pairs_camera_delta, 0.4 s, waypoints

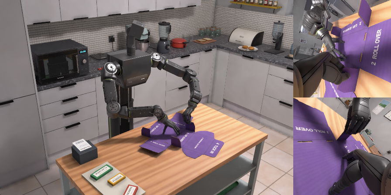R 167 247 2063, -1 91 42, 100 3 -5, 81, tips 12 -8 104, 18 90 104, -2 98 104, -11 90 102, -24 88 86. L 294 180 2089, 18 97 14, 86 -22 45, 1, tips 19 -28 104, 17 -43 104, 6 -40 102, -10 -39 100, -23 -42 92. Base. Camera 1107, 1 -91 -42

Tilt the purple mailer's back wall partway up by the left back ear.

R: position x=-3 y=+8 z=+4 rotation rx=+0.5 ry=-0.8 rz=+1.4 thumb thumb_x=+1 thumb_y=-4 thumb_z=-2 index index_x=+1 index_y=+0 index_z=+0 middle middle_x=+7 middle_y=-14 middle_z=+3 ring ring_x=+0 ring_y=+0 ring_z=+0 little little_x=+0 little_y=+0 little_z=+0 | L: position x=+1 y=+2 z=-1 rotation rx=+0.2 ry=+0.0 rz=+0.0 grip=+21 thumb thumb_x=-6 thumb_y=+7 thumb_z=+0 index index_x=+0 index_y=-13 index_z=+1 middle middle_x=-1 middle_y=-14 middle_z=+2 ring ring_x=-1 ring_y=-18 ring_z=+1 little little_x=+0 little_y=-14 little_z=+0 | base forward=+0 left=+0 turn_left=+0.0
